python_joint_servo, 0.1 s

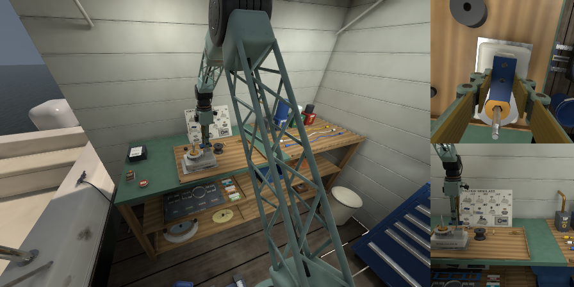R joints 2 38 91 0 51 -92, 859 -25 185, 0 0 -100, -100 0 0, 39. Torso joints 153. Base. Camera 64 181 722, 79 -27 -55, -33 -94 0
arm.servo_j([0.032, 0.666, 1.585, 0.004, 0.894, -1.606])
arm.gripper.move(0.039)
torso.move(0.153)
base.move(0.000, 0.000, 0.000)

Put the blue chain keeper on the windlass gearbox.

arm.servo_j([0.031, 0.675, 1.593, 0.003, 0.876, -1.605])
arm.gripper.move(0.026)
